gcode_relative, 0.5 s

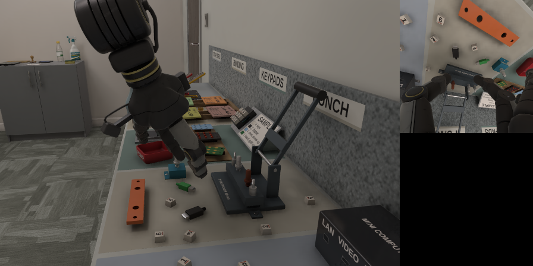R 663 -124 115, 36 24 -90, -45 89 6, 49, tips 0 -46 176, 30 124 157, 0 26 178, -30 125 157. Camera 630 -661 351, 11 94 -33, 99 -12 -1

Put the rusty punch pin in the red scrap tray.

G91 G1 X43.4 Y-5.5 Z-1.2 A2.7 B-6.5 C6.5 S28.0
M100 (thumb) 0.0 9.8 0.1
M100 (middle) 0.0 -1.1 0.0
